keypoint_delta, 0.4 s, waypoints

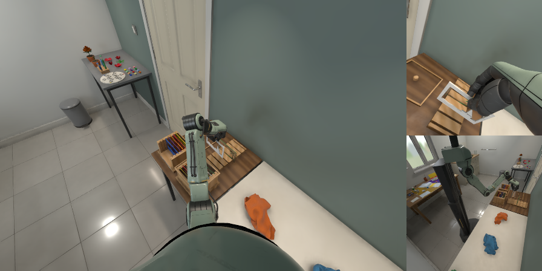R 65 659 585, 9 99 7, 77 -11 62, 0, tips 19 47 148, 31 65 149, 8 64 150, -14 50 69. Base. Head 17 47. Camera 889, 0 74 68, 100 0 0

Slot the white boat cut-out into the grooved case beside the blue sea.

R372462519506500488506501488t501511497i499495498m499494497r500500500 B500500500
